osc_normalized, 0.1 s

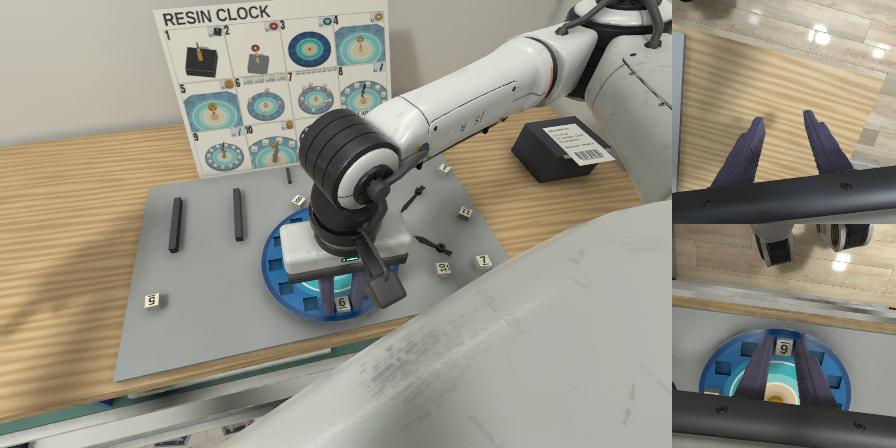R 293 -150 49, 0 0 -100, 34 94 0, 28. L 505 316 127, 1 0 -100, -5 100 0, 50. Base. Head -32 52. Camera 134 -40 475, 52 -33 -79, -53 -85 0

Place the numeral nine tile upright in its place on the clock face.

[0.007, -0.012, 0.069, 0.000, 0.000, 0.000, 0.56, 0.000, 0.000, 0.000, 0.000, 0.000, 0.000, 0.22, 0.000, 0.000, 0.000, 0.000, 0.000]
